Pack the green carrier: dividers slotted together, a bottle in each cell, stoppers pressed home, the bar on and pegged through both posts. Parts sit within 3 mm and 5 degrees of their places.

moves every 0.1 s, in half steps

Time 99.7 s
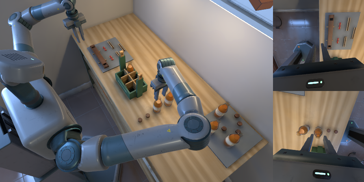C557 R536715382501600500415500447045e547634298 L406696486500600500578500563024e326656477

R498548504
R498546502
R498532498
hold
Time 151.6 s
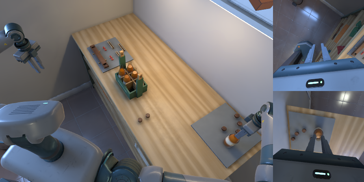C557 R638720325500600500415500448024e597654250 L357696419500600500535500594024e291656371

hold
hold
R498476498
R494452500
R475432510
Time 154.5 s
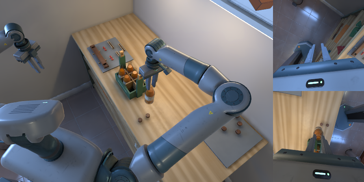C557 R521688381500600499415500448024e573614318 L357696419500600500535500594024e291656371

R379480567e408474599
R382480573e404480597
R392482580e401488595
R411486590e405500587
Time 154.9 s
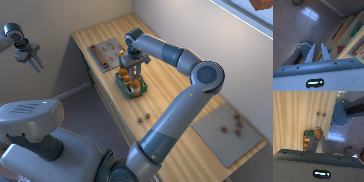C557 R497685396500600499415499448024e557610335 L356696419500600500535500594024e291656371

R435494595e414512580
R471504590e437524563
R502516580e458530549
R526532558
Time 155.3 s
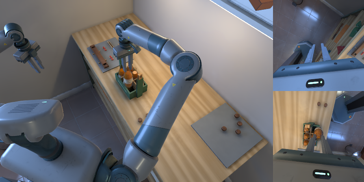C557 R489685410500600499415499448024e545613347 L356697419500600500535500594024e291656371

R533544539
R527548518
R514544505
R502528498
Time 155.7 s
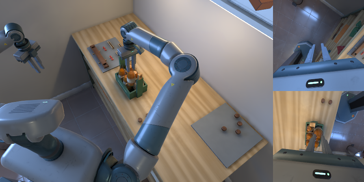C557 R493694417500600500415499448024e545618350 L357696419500600500535500594024e291656371

hold
hold
hold
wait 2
R502496496
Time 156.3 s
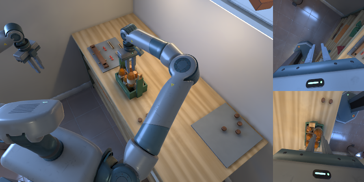C557 R493696417500600500415500448024e545619350 L357696419500600500535500594024e291656371

R504496494
R506496494
hold
hold
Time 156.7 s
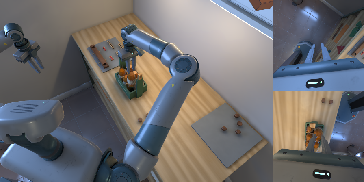C557 R494696417500600500415500448024e546619350 L357696419500600500535500594024e291656371

hold
R500508498
R500522500
R502538498
R502548498
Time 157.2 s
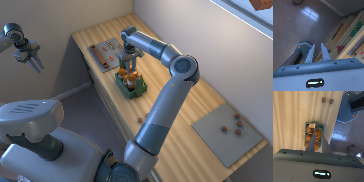C557 R493699417500600500415500448024e546621350 L356696419500600500535500594024e291656371

R502560496
R500570496
R500572496
R500566496e499534514
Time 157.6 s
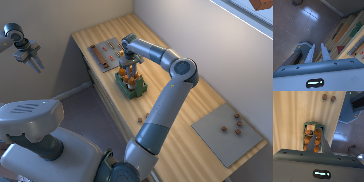C557 R494709417500600500415500448024e547627352 L357696419500600500535500594024e291656371

R500554496
R500538496
R500520496
hold
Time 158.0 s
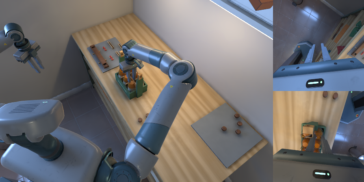C557 R494719417500600499415500448024e547631354 L356696419500600500535500594024e291656371

hold
hold
R502498496502500500517
hold
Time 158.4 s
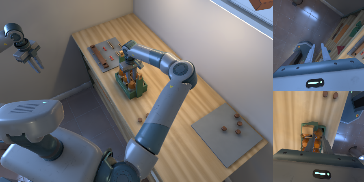C557 R494720417500600500415500448042e547631354 L356696419500600500535500594024e291656371

hold
hold
R500486498
R500464498
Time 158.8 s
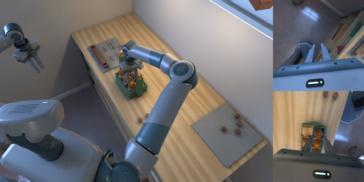C557 R494719417500600500415500448041e548631353 L356696419500600500535500594024e291656371

R504444500
R514434505
R535442517
R562456533
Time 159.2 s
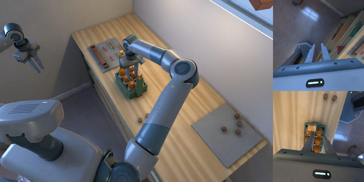C557 R495711418500600500415500448041e548627352 L356696419500600500535500594024e291656371

R589474543
R611490542
R622502527e531520486
R628510502
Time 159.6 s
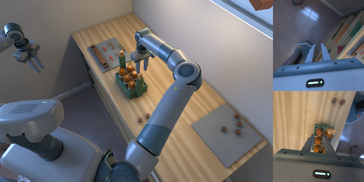C557 R512707426499600500415499448041e552629350 L357696419500600500535500594024e291656371

R626514473
R626516451
R623518437
R620520429
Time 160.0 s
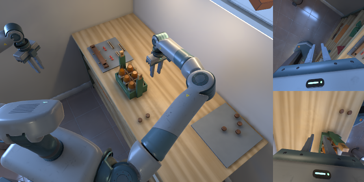C557 R534710420500600501415500448041e565632340 L357696419500600500535500594024e291656371

R616520424e572514423
R614520422e566512421
R614518420e562512418
R612518418
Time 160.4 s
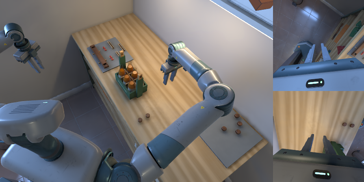C557 R554714408500600501415500448041e577634326 L356696419500600500535500594024e291656371

R613518416
R613520416
R611522416
R613520416
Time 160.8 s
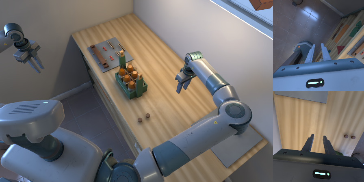C557 R573717394500600501415500448041e587638310 L357696419500600500535500594024e291656371

R611520416e534518422
R611520414
R611520416
R611522416
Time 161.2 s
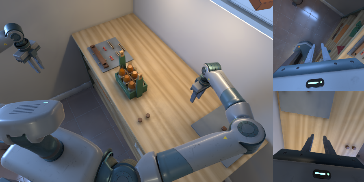C557 R592721380500600501415500448041e593641295 L357696419500600500535500594024e291656371

R609522416
R609524416
R609524416
R609526416e510520447
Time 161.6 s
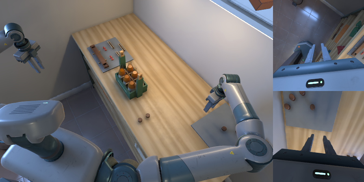C557 R611725366499600500415500448041e597647282 L357696419500600500535500594024e291656371

R608528418
R606534420
R598544425
R583554434
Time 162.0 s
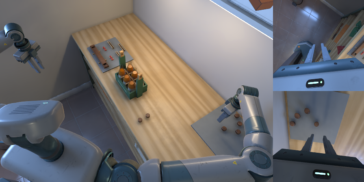C557 R629731352499600501415499448041e598651274 L357696419500600500535500594024e291656371

R560558452
R534558470
R515546487
hold
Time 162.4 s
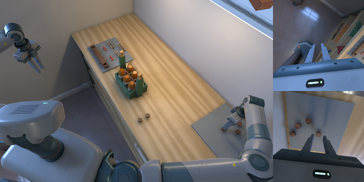C557 R637740346499600500415499448041e598655273 L357696419500600500535500594024e291656371

hold
hold
R498498498
hold
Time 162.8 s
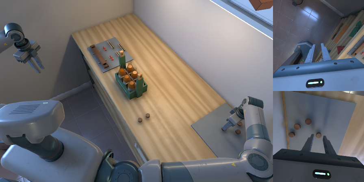C557 R638743346500600500415500448041e598656273 L357696419500600500535500594024e291656371

hold
hold
R496498500
R494498500
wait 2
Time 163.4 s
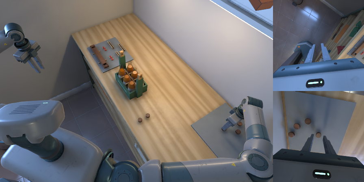C557 R637743346500600500415500448041e599656273 L357696419500600500535500594024e291656371

hold
R498516498
R498534498
R498546498
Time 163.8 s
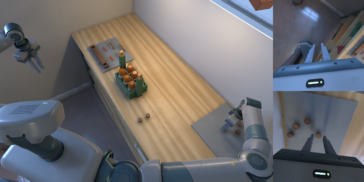C557 R637746346500600500415500448041e599657273 L357696419500600500535500594024e291656371

R498546498
R498530498
hold
R498502498
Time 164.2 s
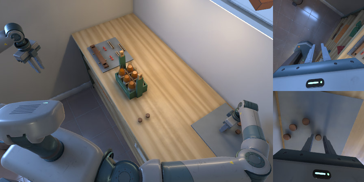C557 R637751346500600500415500448041e599659274 L357696419500600500535500594024e291656371

hold
R498498498500500500460
R500498498500500500460
R500498498500500500470
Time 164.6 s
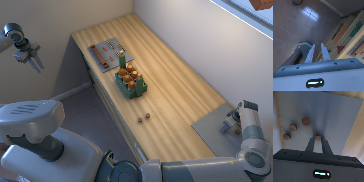C557 R637752346500600500415500448026e599659274 L357696419500600500535500594024e291656371

hold
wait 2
R496476500e500488504
R492452501e500480500
R477430514e498468500
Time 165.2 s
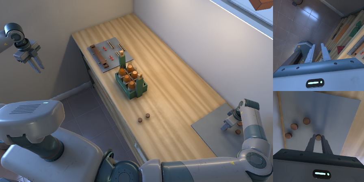C557 R637747347500600500415500448026e599657274 L357696419500600500535500594024e291656371

R456424527e498470504
R430426545
R411432558
R399440565
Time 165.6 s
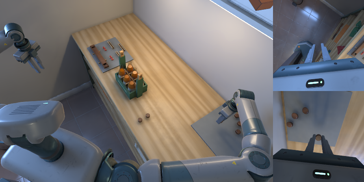C557 R625735355500600500415500448026e598652274 L357696419500600500535500594024e291656371

R393446566
R390452570e490466549
R390454570
R390456570
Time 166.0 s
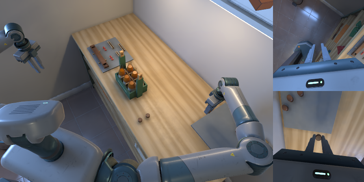C557 R606727367500600500415500448026e597647282 L357696419500600500535500594024e291656371

R390458570
R390460570
R388460570e476468578
R388460570e472466580
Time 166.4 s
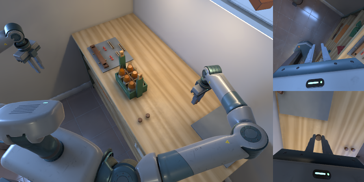C557 R588720379500600500415500448026e594642293 L357696419500600500535500594024e291656371

R390458570e465462588
R390460570
R390460570
R390460570
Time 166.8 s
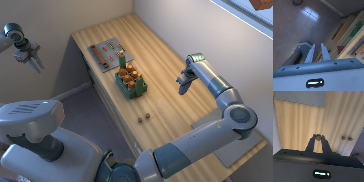C557 R569714392500600500415500448026e588636307 L357696419500600500535500594024e291656371

R390460570
R390460570
R388462570e437472592
R388462570e431472591
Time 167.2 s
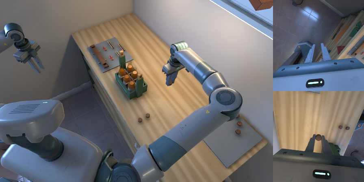C557 R550707404500600500415500448026e579631322 L357696419500600500535500594024e291656371

R388462570e427474587
R389464568e423480586
R389466566e417482586
R387472566
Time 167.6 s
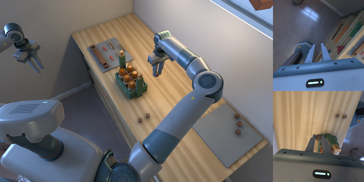C557 R531701416500600500415500448026e566626336 L356696419500600500535500594024e291656371

R385478562
R390490550
R401504537
R426524519
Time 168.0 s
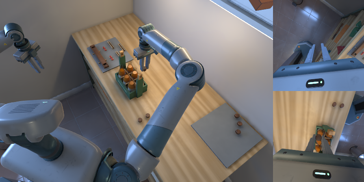C557 R514700424500600500415500448026e552625348 L356696419500600500535500594024e291656371

R449542506
R476548500
R492544497
R500528498
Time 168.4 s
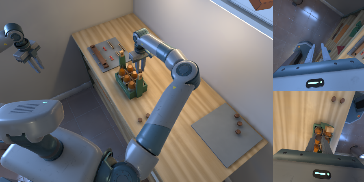C557 R507708426500600500415500448026e549629352 L357696419500600500535500594024e291656371

hold
hold
hold
hold
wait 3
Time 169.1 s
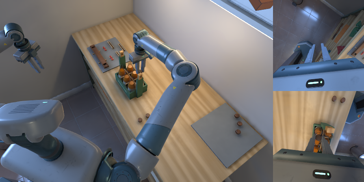C557 R507709426500600500415500448026e550630352 L356696419500600500535500594024e291656371

R504498496
hold
hold
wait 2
R500508498
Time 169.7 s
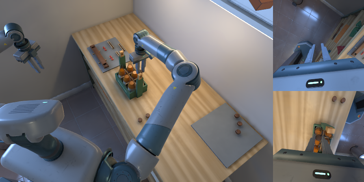C557 R508709426500600500415500448026e550630352 L356696419500600500535500594024e291656371

R500518498
R500526498
R500528498
R500526496e493510510
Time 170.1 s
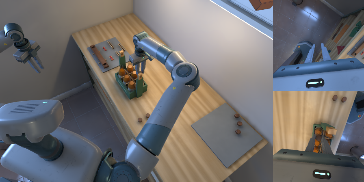C557 R508713426500600500415500448026e550632352 L356696419500600500535500594024e291656371

R502526496
R502524496
R502528496
hold
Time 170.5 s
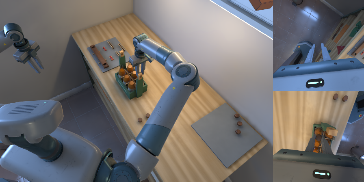C557 R507715426500600501415500448026e550632352 L356696419500600500535500594024e291656371

hold
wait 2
R502522496
hold
R502516496
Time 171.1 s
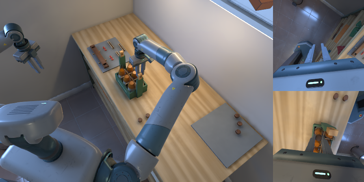C557 R507716426500600501415500448026e550633353 L356696419500600500535500594024e292656371

R502506496
R502494496
R502484496
R502478496
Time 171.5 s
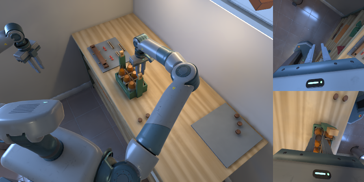C557 R508716426500600500415500448026e550633353 L357697419500600500535500594024e292656371

hold
hold
hold
hold
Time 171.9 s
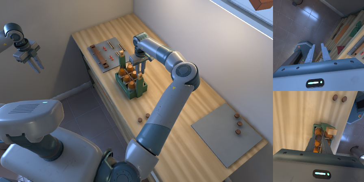C557 R508714426500600500415500448026e550631352 L356696419500600500535500594024e291656371

hold
hold
hold
R500500496
R500506498
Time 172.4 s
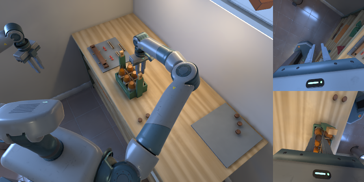C557 R508714426500600500415500448026e550632352 L356696419500600500535500594024e291656371

R500510498
R500510498
R500506498
R500502496500498500516
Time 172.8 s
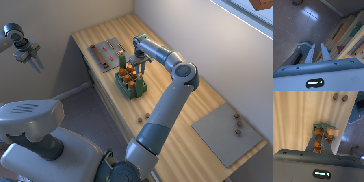C557 R507716426500600500415500448026e550633353 L357696419500600500535500594024e291656371

hold
hold
hold
R502496498
R500474498
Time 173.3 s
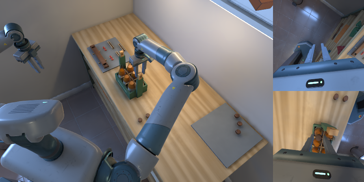C557 R507716426500600500415500447042e550633353 L356696419500600500535500594024e291656371

R502452498
R514438499
R532438498
R561450495
